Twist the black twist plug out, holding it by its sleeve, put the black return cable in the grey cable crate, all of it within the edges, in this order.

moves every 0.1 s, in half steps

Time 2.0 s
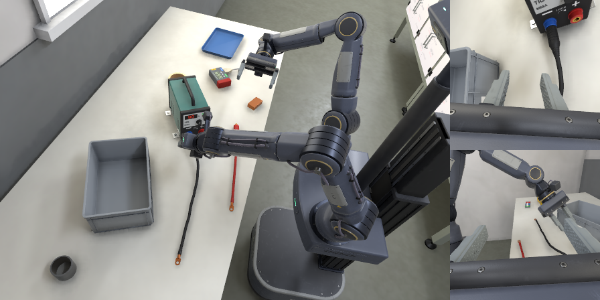C551 R545668464471507404404499529110e624623494 L488708418460576552591540511044e571625353

L512554571477494547500
L527548563485490548500
L537542560491486547500
L540536552497484545500
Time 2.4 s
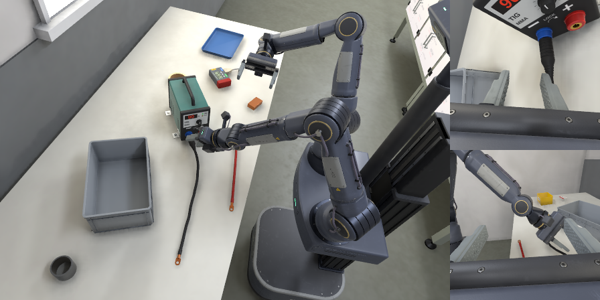C551 R545668464471507404404499529110e624623494 L493719432435564540573568509044e578626378

L543532545501482542500
L538526536502484534500
L529518527501486526500
L518508514502492516500
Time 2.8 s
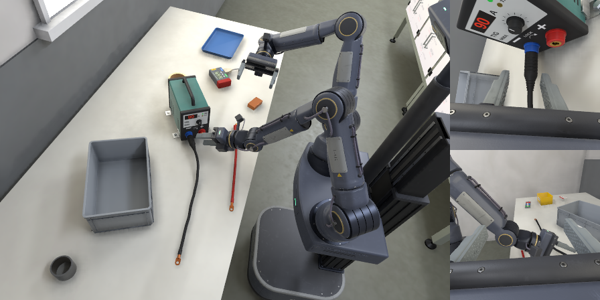C551 R545668464471507404404499529110e624623494 L501725441416545532551584517044e591634402

L509504505501496508500
hold
hold
L502498498
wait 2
L504496496
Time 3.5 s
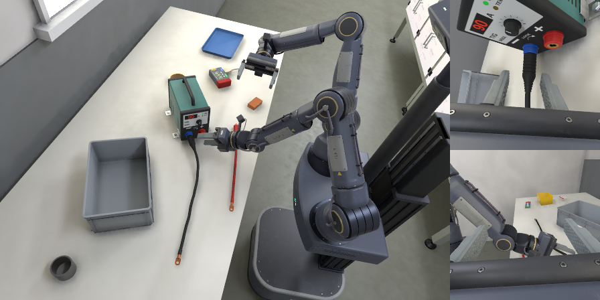C551 R545668464471507404404499529110e624623494 L501725442415543531550585518044e593636405

hold
hold
hold
L490510503502500496500
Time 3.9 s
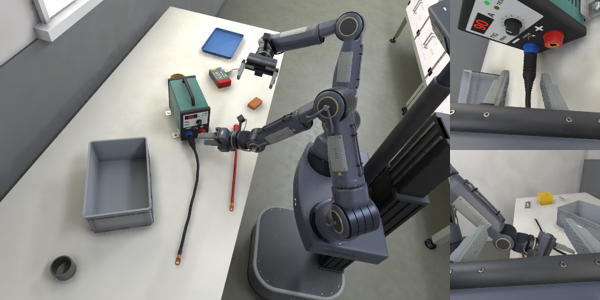C551 R545668464471507404404499529110e624623494 L501725441415543531550585518044e593636405

L477520509503500492500
L465528514503498490500
L462530516503498492500
L462526516
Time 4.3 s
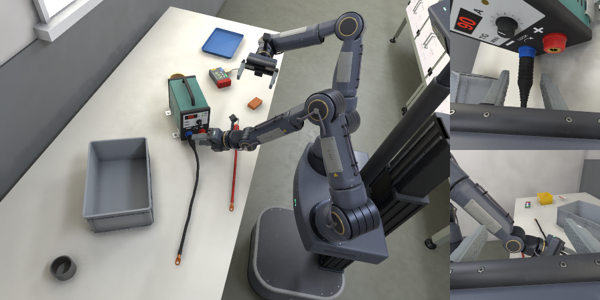C551 R545668464471507404404499529110e624623494 L495730444418548531555581520044e587640406

L461524513
L467518512
L477512509
L488506503
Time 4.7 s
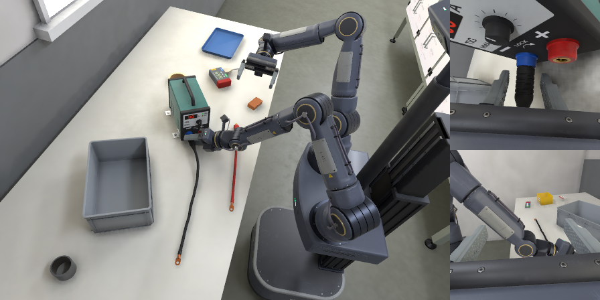C551 R545668464471507404404499529110e624623494 L488734447418548531555581520044e581646408

hold
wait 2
L502498498500500500460
L502498498500500500460
L502498498500500500460
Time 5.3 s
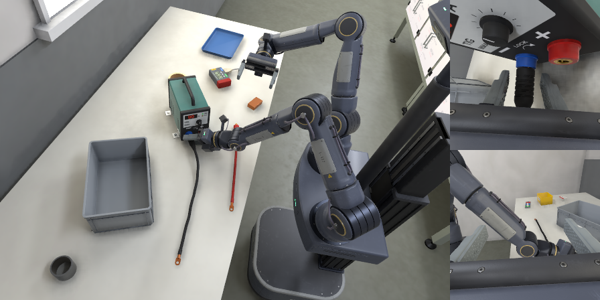C551 R545668464471507404404499529110e624623494 L487735447418548531555581520044e581646408

hold
L502498498500500500463
hold
hold
hold
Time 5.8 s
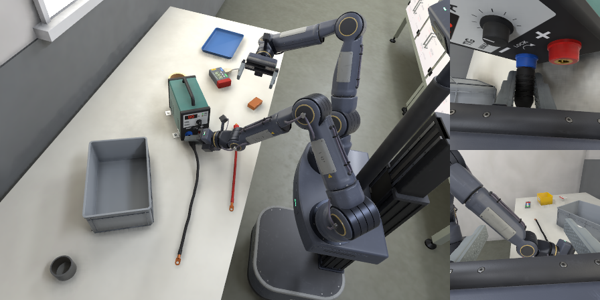C551 R545668464471507404404499529110e624623494 L487735447418548531555581520024e581646408

L502500498506500485500
L504502500514500462500
L504504500523500437500
L506506501529500420500
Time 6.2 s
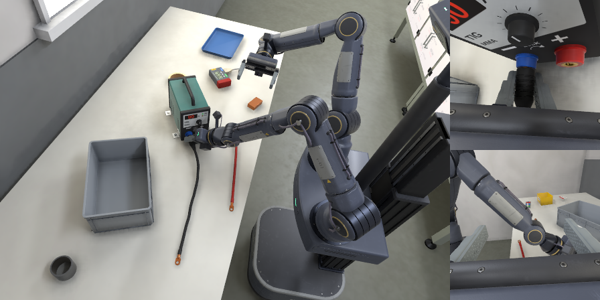C551 R545668464471507404404499529110e624623494 L488735447436567537577558528024e574641398

R500500498 L508504501532500414500
L508502501532500414500
L508500503531500416500
L508498503531500418500
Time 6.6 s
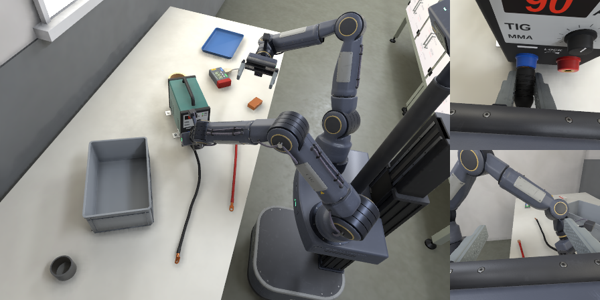C551 R545668464471507404404499529110e624623494 L490736448477582553594504534024e559645383

L508496503531500416500
L506494503531500416500
L506492501529500420500
L504492500523500437500
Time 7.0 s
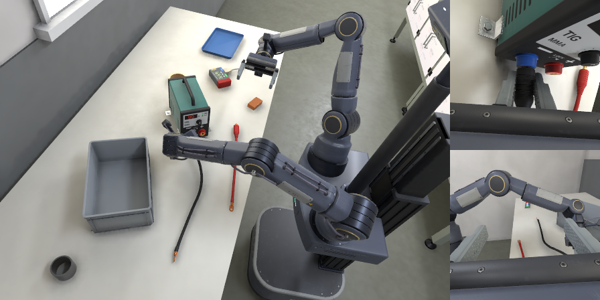C551 R545668464471507404404499529110e624623494 L492735449527565571575439527024e544666377

L502494498517500456500
hold
L500496496502500496500
hold
hold
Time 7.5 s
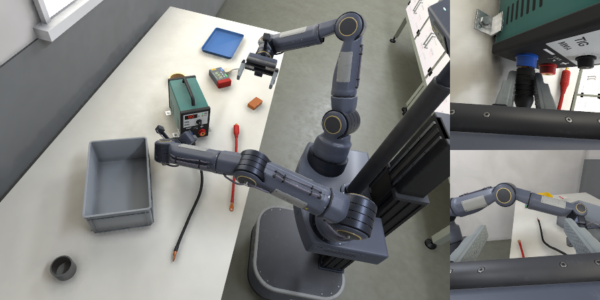C551 R545668464471507404404499529110e624623494 L492735449536557574565428523024e540678376

L498498496500500500516
hold
hold
hold
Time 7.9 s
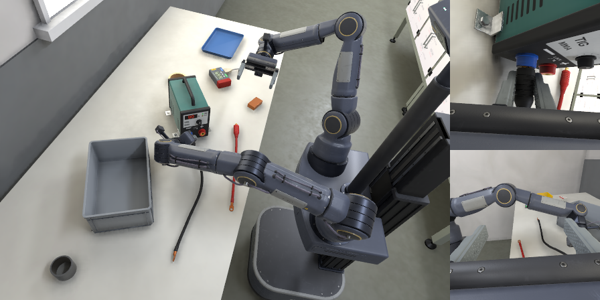C551 R545668464471507404404499529110e624623494 L492735449536556574565428523024e540678376

hold
hold
L502498500495500513500
L500500500488500534500
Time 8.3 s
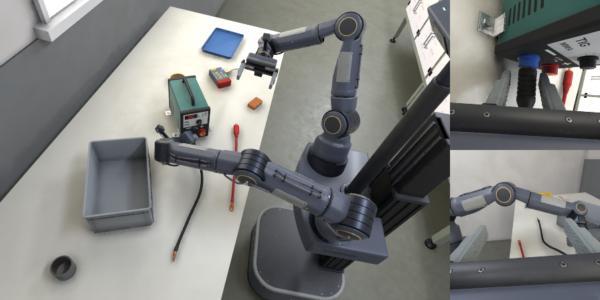C551 R545668464471507404404499529110e624623494 L491735449533560573569432525040e540677376

L498500500480498555500
L496502496476500569500
L495500493476500567500
L495500494480500553500
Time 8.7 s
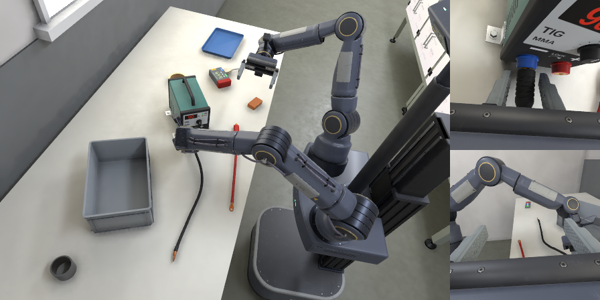C551 R545668464471507404404499529110e624623494 L491736448501579562591473533040e550655379

L498500496486500534500
L498498496494500515500
hold
L502498498
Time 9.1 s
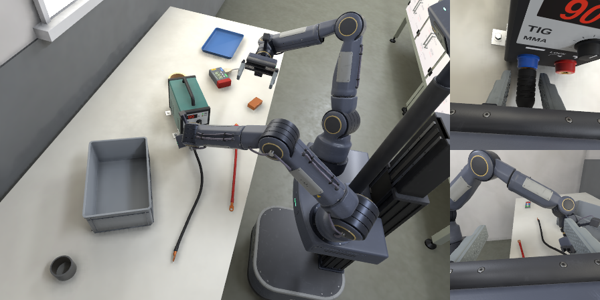C551 R545668464471507404404499529110e624623494 L490736448493581558593484534040e554649381

hold
L502498500500500500460
L502498498
hold
hold
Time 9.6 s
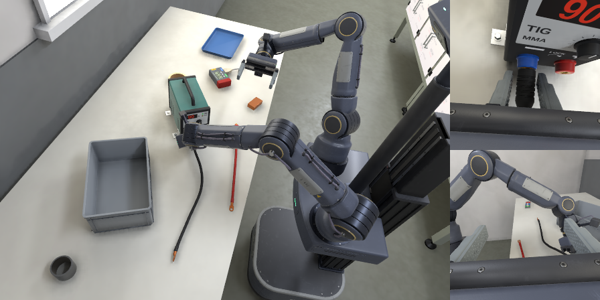C551 R545668464471507404404499529110e624623494 L490736448493581558593484534027e554649381

hold
hold
L500498498503500494500
L504498496510500479500
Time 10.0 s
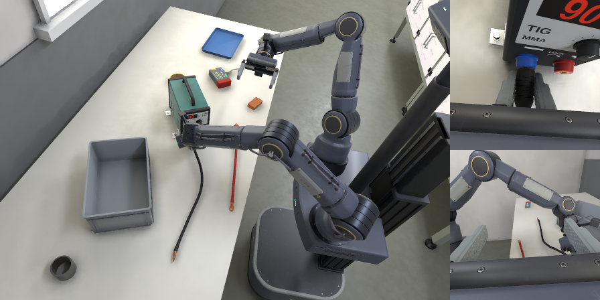C551 R545668464471507404404499529110e624623494 L490736448496580559592480533024e554650381

L506498495514498464500
L507498495517500454500
L507496495518500450500
L506496495520500449500
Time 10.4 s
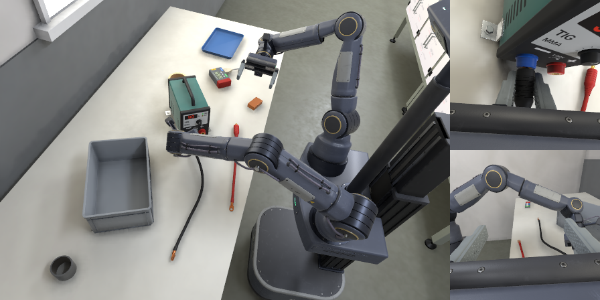C551 R545668464471507404404499529110e624623494 L491735449521570568581448529024e546661377

L506496495517498454500
L506496497516498460500
L502496498509498475500
L502498498504498485500
